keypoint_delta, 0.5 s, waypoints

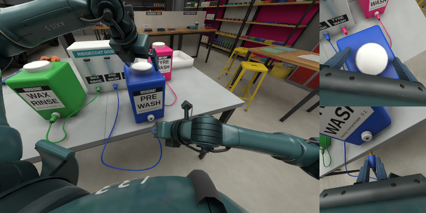R -10 345 241, -54 69 48, 84 49 23, 17. L -68 155 410, 18 81 55, 95 1 -32, 110. Base. Head 18 42. Camera 387, 0 67 74, 100 0 0

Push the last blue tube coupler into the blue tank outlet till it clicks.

R500500500514508503486491496 L500501501462499511538501485 B500500500
